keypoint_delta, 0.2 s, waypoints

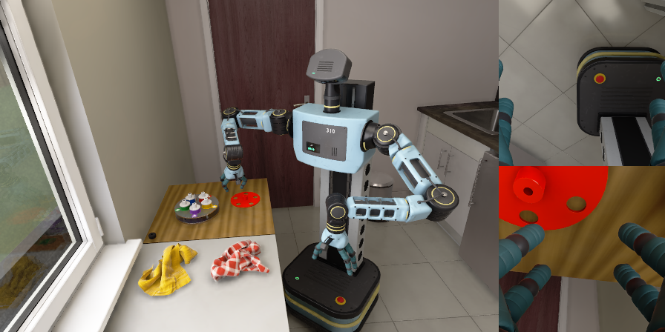R -129 698 1306, -12 91 39, -96 -1 -28, 54, tips 19 -35 131, 19 35 131, -19 35 131, -19 -34 131. L 235 774 846, 0 100 0, -76 0 65, 112, tips 19 66 131, 19 -66 131, -19 -66 131, -19 66 131. Base. Camera 1493, -3 42 91, 100 8 0

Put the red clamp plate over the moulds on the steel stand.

R528522508551500468538501536t500500500i500501500m500500500r500500500 L500500500499500501499500501 B500500500
